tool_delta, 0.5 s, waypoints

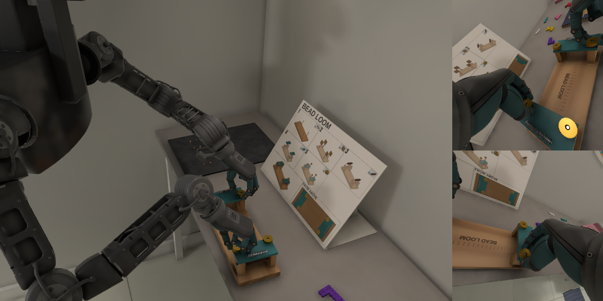R 34 771 692, 0 100 1, 100 0 -9, 18, tips 15 28 124, 24 62 126, 7 62 126, -10 43 55. L 49 771 906, -1 100 1, -95 -1 32, 17, tips 13 -30 124, 23 -59 125, 7 -65 126, -10 -43 56. Base. Camera 866, 0 56 83, 100 0 0

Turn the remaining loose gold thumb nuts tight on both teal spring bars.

R500500500500500500525t500488500i500515500m500514500r500498505 L498500500500500500525t501512500i501485501m500489500r500503505
